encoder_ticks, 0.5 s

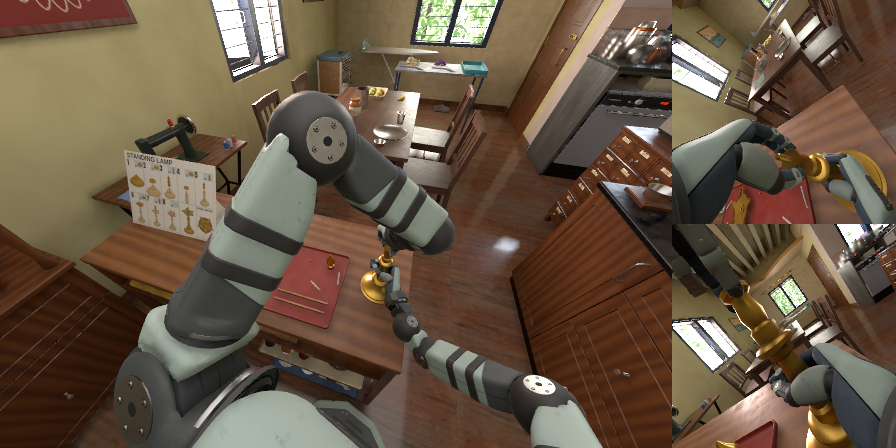R joints 62 5 54 71 -52 26 -19, 523 161 955, 17 98 -2, 98 -17 2, 0, tips 13 39 102, 18 42 105, 4 36 102, -10 38 102. L joints 136 -2 39 106 59 -7 43, 515 126 1063, -1 1 -100, -78 -63 0, 20, tips 13 -21 104, 21 -54 106, 6 -54 105, -9 -34 50. Torso joints 814. Base. Head 33 46. Camera 123 44 1548, 58 37 -72, 54 -84 0
2757,2103,2660,2861,1459,2340,1835,0,13,39,102,18,42,105,4,36,102,-10,38,102,3592,2023,2491,3254,2722,1968,2532,20,13,-21,104,21,-54,106,6,-54,105,-9,-34,50,814,0,0,2048,2419,2571

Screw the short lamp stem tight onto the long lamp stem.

2758,2106,2658,2862,1458,2336,1837,0,20,50,97,16,24,95,4,35,102,-10,38,102,3637,2297,2390,3373,2313,2122,1751,1,14,-38,99,19,-42,102,5,-46,102,-9,-35,48,814,0,0,2048,2419,2571
